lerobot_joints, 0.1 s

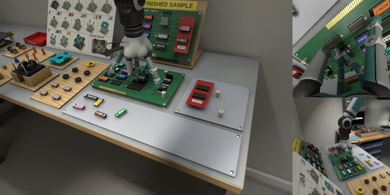R joints -20 55 88 0 37 -1, 612 202 36, 0 0 -100, 93 36 0, 13, tips 0 -15 146, 100 -33 140, 8 12 146, -9 12 146, -90 -29 145. Torso joints 807. Camera 269 -257 406, 48 60 -64, 74 -67 -7
{"j1.pos": -20.0, "j2.pos": 55.0, "j3.pos": 88.1, "j4.pos": 0.1, "j5.pos": 36.8, "j6.pos": -1.0, "grip.pos": 8, "thumb_x.pos": 0.0, "thumb_y.pos": -14.9, "thumb_z.pos": 146.2, "index_x.pos": 100.3, "index_y.pos": -32.8, "index_z.pos": 139.7, "middle_x.pos": 8.2, "middle_y.pos": 11.7, "middle_z.pos": 146.0, "ring_x.pos": -8.7, "ring_y.pos": 11.7, "ring_z.pos": 146.1, "little_x.pos": -89.8, "little_y.pos": -29.3, "little_z.pos": 144.9, "t1.pos": 806.5}

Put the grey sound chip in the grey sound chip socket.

{"j1.pos": -19.9, "j2.pos": 55.1, "j3.pos": 88.0, "j4.pos": 0.1, "j5.pos": 36.8, "j6.pos": -1.2, "grip.pos": 0, "thumb_x.pos": 0.0, "thumb_y.pos": -6.5, "thumb_z.pos": 141.4, "index_x.pos": 100.5, "index_y.pos": -32.7, "index_z.pos": 139.7, "middle_x.pos": 6.0, "middle_y.pos": 6.1, "middle_z.pos": 143.7, "ring_x.pos": -6.4, "ring_y.pos": 4.9, "ring_z.pos": 142.8, "little_x.pos": -89.4, "little_y.pos": -29.3, "little_z.pos": 145.0, "t1.pos": 806.5}
